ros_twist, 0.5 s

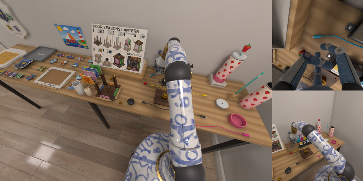R 654 187 73, 4 29 -96, -10 -95 -29, 26, tips 0 29 102, 15 9 146, -15 9 146. Base. Camera 12 171 629, 59 16 -79, 27 -96 0

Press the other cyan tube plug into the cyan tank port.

twist: {linear: {x: 0.030, y: 0.021, z: -0.046}, angular: {x: 0.11, y: 0.02, z: 0.51}}
gripper: {position: 0.026}
thumb: {thumb_x: 0.000, thumb_y: 0.000, thumb_z: 0.000}
index: {index_x: 0.000, index_y: 0.000, index_z: 0.000}
middle: {middle_x: 0.000, middle_y: 0.000, middle_z: 0.000}
cmd_vel: {linear: {x: 0.000, y: 0.000}, angular: {z: 0.000}}
